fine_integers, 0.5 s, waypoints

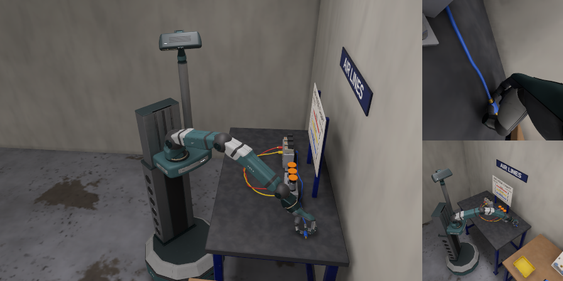R 835 168 0, 34 -34 -88, 70 71 0, 4, tips 18 32 107, 19 59 108, 7 43 68. Base. Camera 1401 -788 1190, -67 52 -53, 63 77 -5
83529,16772,17,10094,24664,-2559,362,1821,3237,10653,1891,5870,10789,650,4329,6802,0,0,0

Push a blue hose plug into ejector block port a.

83804,16337,3908,9601,24532,-2697,0,1889,3898,10261,2020,5035,10293,647,4439,6325,0,0,1
